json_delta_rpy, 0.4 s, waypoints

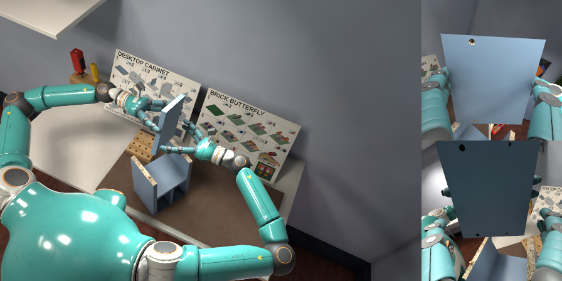R 414 -79 394, 2 100 0, 94 -2 -34, 126, tips 0 -87 138, 12 86 139, -12 86 139. L 431 -45 438, -2 -100 2, -94 3 33, 126, tips 0 77 144, 12 -76 145, -12 -76 145. Base. Camera -187 -340 1284, 58 13 -80, 39 -91 13

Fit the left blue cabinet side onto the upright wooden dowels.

{"right": {"position": {"x": 0.1, "y": -5.9, "z": 0.0}, "rotation": {"roll": 0.0, "pitch": 0.0, "yaw": 0.1}, "thumb": {"thumb_x": 0.0, "thumb_y": 4.5, "thumb_z": 3.0}, "index": {"index_x": 0.0, "index_y": -4.6, "index_z": 3.1}, "middle": {"middle_x": 0.0, "middle_y": -4.6, "middle_z": 3.1}}, "left": {"position": {"x": -0.7, "y": -0.5, "z": -1.8}, "rotation": {"roll": 1.6, "pitch": 0.4, "yaw": 0.5}, "grip": 0.95, "thumb": {"thumb_x": 0.0, "thumb_y": -48.5, "thumb_z": 6.7}, "index": {"index_x": 0.0, "index_y": 37.4, "index_z": 7.6}, "middle": {"middle_x": 0.0, "middle_y": 37.4, "middle_z": 7.7}}, "base": {"forward": -0.1, "left": 0.0, "turn_left": 0.0}}
